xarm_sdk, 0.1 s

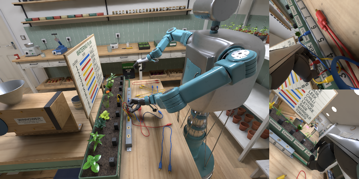R 444 -332 175, 36 0 -93, 93 0 36, 12, tips 17 28 106, 18 66 108, 6 44 74. L 545 67 73, 77 55 -32, -60 80 -7, 2, tips 16 -34 106, 18 -56 108, 6 -46 62. Base. Camera 479 717 652, 1 -84 -54, -100 3 -7
right.set_servo_cartesian([444.4, -331.7, 175.3, 158.9, 0.2, 90.0])
right.set_gripper_position(107)
right.move_thumb(17.4, 27.6, 106.5)
right.move_index(17.7, 65.8, 108.0)
right.move_middle(6.2, 43.6, 74.2)
left.set_servo_cartesian([545.4, 67.5, 73.1, -167.7, 71.2, -131.4])
left.set_gripper_position(17)
left.move_thumb(16.3, -34.2, 106.4)
left.move_index(18.4, -56.5, 108.2)
left.move_middle(6.4, -45.8, 62.0)
base.move(0.0, 0.0, 0.0)

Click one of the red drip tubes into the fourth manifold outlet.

right.set_servo_cartesian([444.4, -331.6, 175.3, 158.9, 0.2, 90.1])
right.set_gripper_position(110)
right.move_thumb(17.0, 26.8, 107.0)
right.move_index(17.6, 66.0, 108.1)
right.move_middle(6.2, 43.6, 74.3)
left.set_servo_cartesian([545.5, 67.5, 69.6, -162.0, 71.0, -126.0])
left.set_gripper_position(0)
left.move_thumb(18.3, -43.9, 101.5)
left.move_index(20.4, -48.0, 103.7)
left.move_middle(6.4, -45.7, 62.1)
base.move(0.1, 0.0, 0.0)
